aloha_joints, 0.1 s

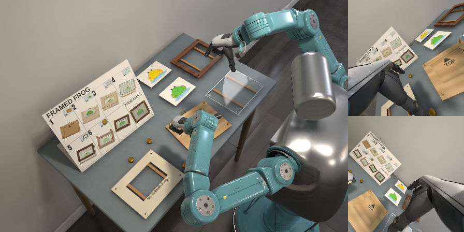R joints 152 -2 -83 67 98 -101 71, 469 66 410, 0 0 -100, 100 0 0, 72, tips 15 -12 123, 16 106 124, 6 43 74. L joints 139 71 -105 133 77 -78 64, 470 275 171, 0 -1 -100, -100 0 0, 72, tips 15 12 123, 16 -106 124, 6 -43 74. Torso joints 190. Base. Camera 41 828 1234, 39 -46 -80, -77 -64 -1
[2.420, 1.247, -1.840, 2.329, 1.352, -1.358, 1.109, 0.75, 0.015, 0.012, 0.123, 0.016, -0.106, 0.124, 0.006, -0.043, 0.074, 2.647, -0.040, -1.444, 1.172, 1.702, -1.755, 1.235, 0.75, 0.015, -0.012, 0.123, 0.016, 0.106, 0.124, 0.006, 0.043, 0.074, 0.190, 0.000, 0.000, 0.000]

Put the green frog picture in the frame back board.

[2.419, 1.251, -1.842, 2.328, 1.351, -1.357, 1.104, 0.75, 0.015, 0.012, 0.123, 0.015, -0.106, 0.124, 0.006, -0.043, 0.075, 2.647, -0.045, -1.444, 1.165, 1.701, -1.754, 1.234, 0.75, 0.015, -0.012, 0.123, 0.016, 0.106, 0.124, 0.006, 0.043, 0.075, 0.190, 0.000, -0.002, -0.002]
